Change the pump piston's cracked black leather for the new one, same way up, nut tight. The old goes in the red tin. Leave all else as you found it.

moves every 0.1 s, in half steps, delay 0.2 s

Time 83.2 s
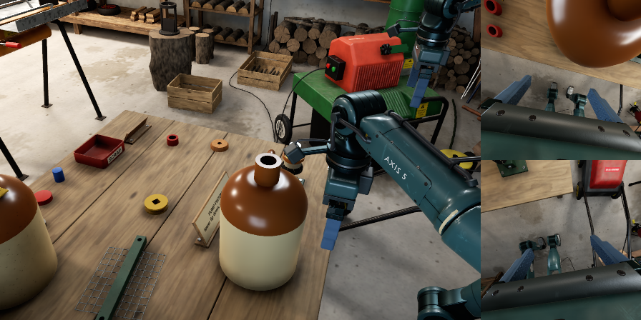C536 R611600456501600500529500596110e681531479 L545620365500600500528500596110e579574298

hold
L511500493
L528500481
L555500464
L576500448
L588500441
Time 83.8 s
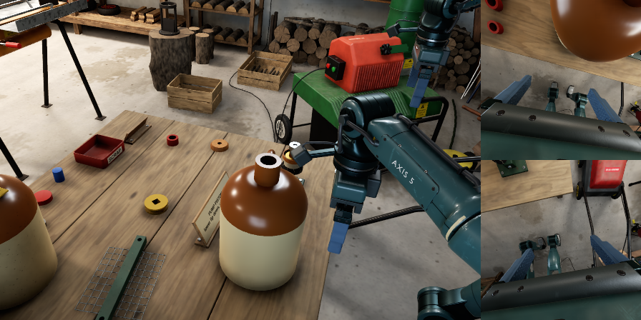C536 R611600456501600500529500596110e681531479 L549620363500600500528500596110e580574296

L594500437e531500418
L596502437e534498423
L595500435e538498429
L581500445
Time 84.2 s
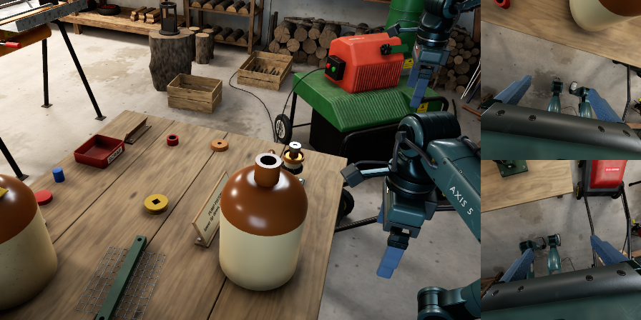C536 R611600456501600500529500596110e681531479 L567620351499600501528500596110e584575280

L562500458
L539502476
hold
L503500497
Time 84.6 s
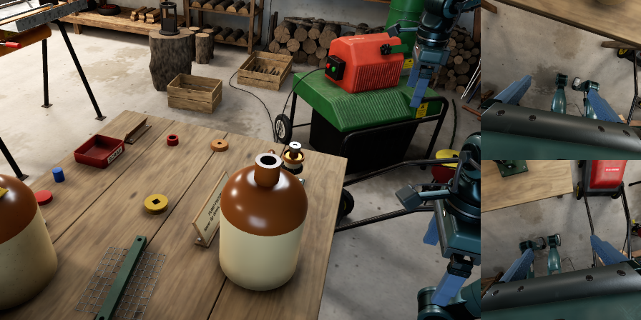C536 R611600456501600500529500596110e681531479 L582620340499600501528499596110e592576267

hold
L500500500
hold
R501498504500504500500
R504496509500510502500
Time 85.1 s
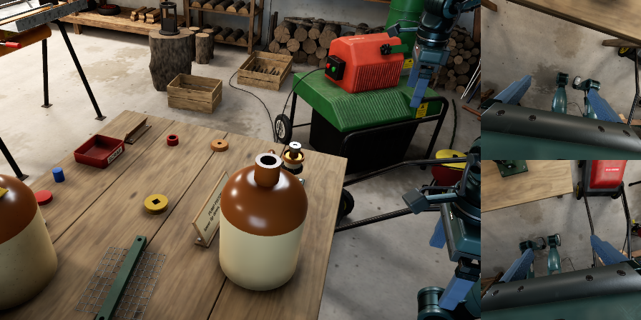C536 R611600456501600500529500596110e681531479 L583620340500600501528499596110e593576265

R508496516500516502500
R512494524500522502500
R514492530500530502500
R517490535499536504500
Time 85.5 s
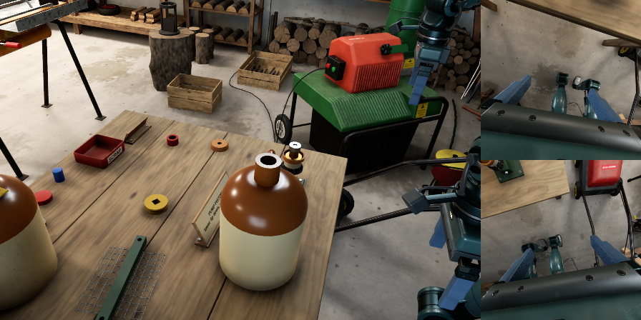C536 R612600458500600500537500593110e682531479 L583620340500600500528500596110e593576265

R522490538499542504500
R525492541497548505500
R527494543497552505500
R532496544495558505500
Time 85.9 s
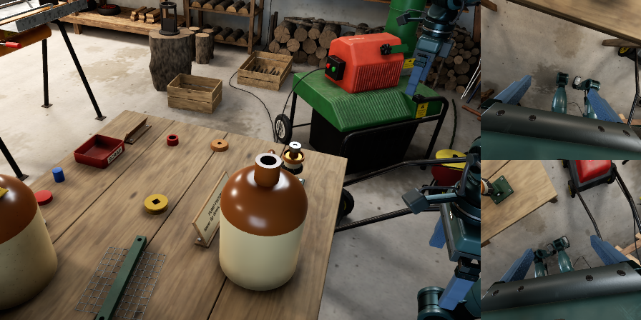C536 R616598466497600500561502580110e689532481 L583620340500600501528499596110e593576265

R535498543493562506500
R537502540489564505500
R536506538487566505500
R533512535484570504500e550540512
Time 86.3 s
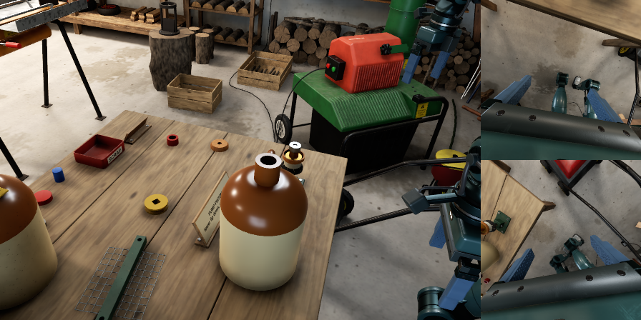C536 R622597475492600498588508547110e700536483 L583620340500600501528499596110e593576265

R532516527482570502500e545550516
R530522521480570501500e539554515
R526528514479570497500e534556514
R520530505476570496500e526556514
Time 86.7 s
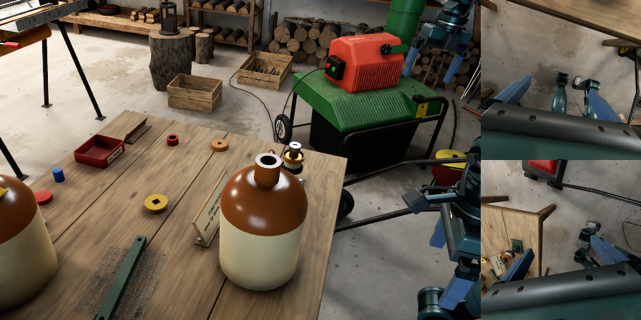C536 R629599481486599491599514498110e711545486 L583620340500600501528499596110e593576265

R512534499474568494500e518562516
R504534491473564492500e511566518
R498536482472562488500e501570520
R490534476474560486500e492562518
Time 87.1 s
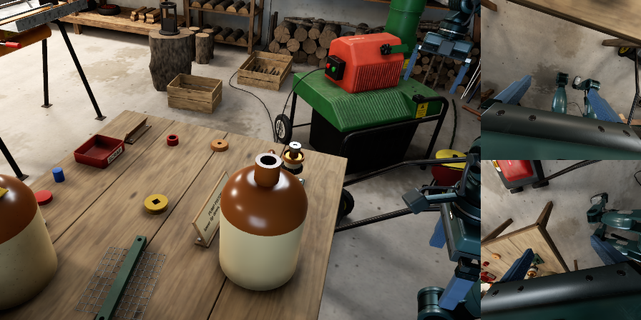C536 R633606482482597481586506449110e717557489 L583620340500600501528499596110e593576265

R484532471475556484500e484560518
R481528466477554483500e475554517
R476524461479550481500e468548518
R473520457482548478500e459540517
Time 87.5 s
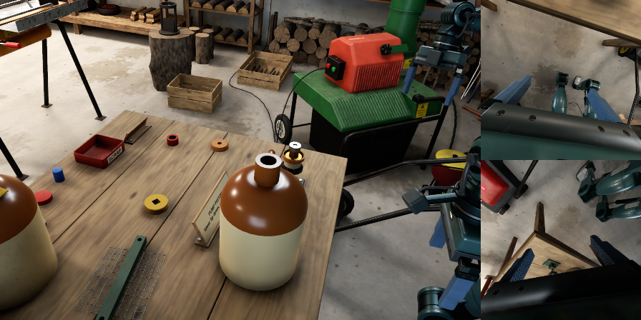C536 R631613477482594471557486419110e715571492 L583620340500600501528499596110e593576265

R470516456486546477500
R470512456490544476500
R471508458494542477500
R473504459499540478500
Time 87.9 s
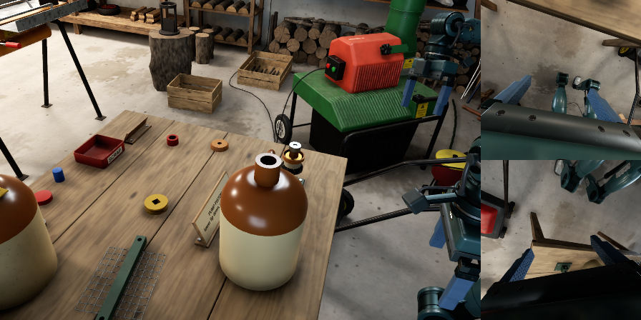C536 R625617468485593465523469408110e707579496 L583620340500600500528500596110e593576265

R476502463502538477500
R477500467505538478500e444500506
R478498470508536482500
R482492476510536483500
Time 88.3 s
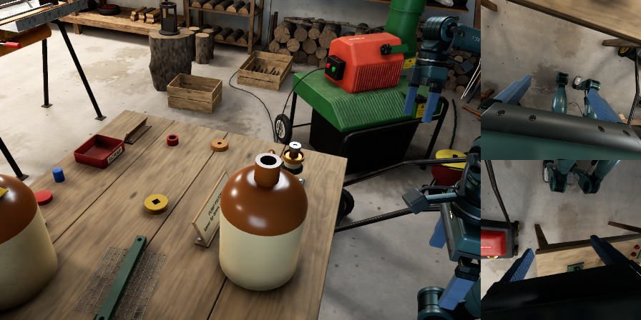C536 R620618460492594468491468406110e695586498 L583620340500600500528500596110e593576266

R487494481513534484500
R488492486515534486500
R489492490516532490500
R490492494516530492500
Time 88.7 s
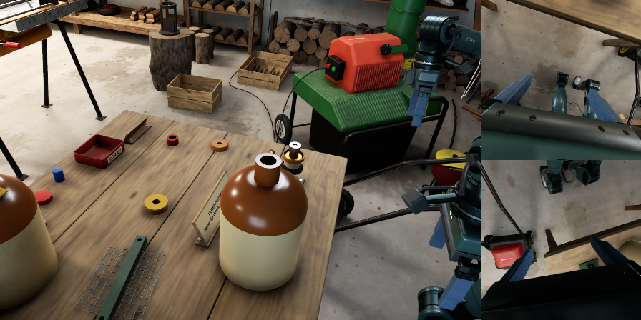C536 R616616455496597478464478409110e684585498 L583620340500600500528500596110e593575265

R493492496515528492500
R494492500515526494500
R494492501514524497500
R497492503512520497500
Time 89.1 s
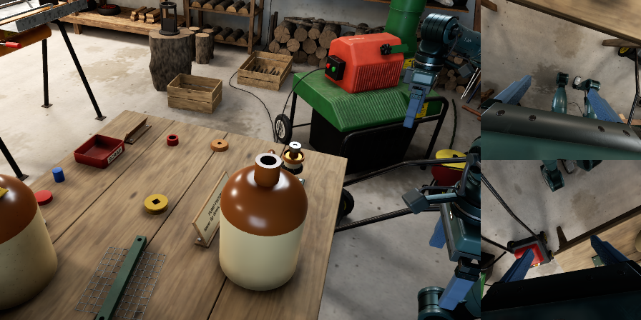C536 R615615454499599489445491417110e676585497 L583620340500600500528500596110e593575265

R499492502510516498500
R499494502510514500500
R499496502506510500500
R500498502504506499500
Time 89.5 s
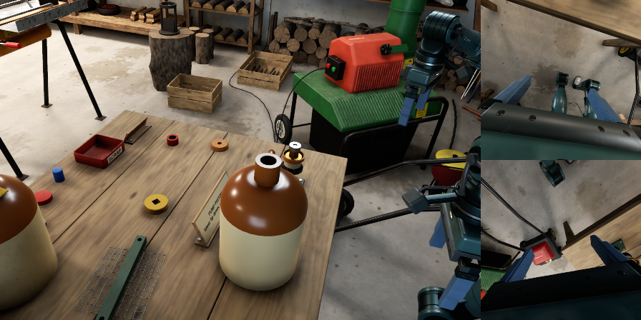C536 R614613455500600498433498426110e672585496 L583620340500600500528500596110e593575265

hold
Re535384501 Le498500500
Re547344497
R501498504
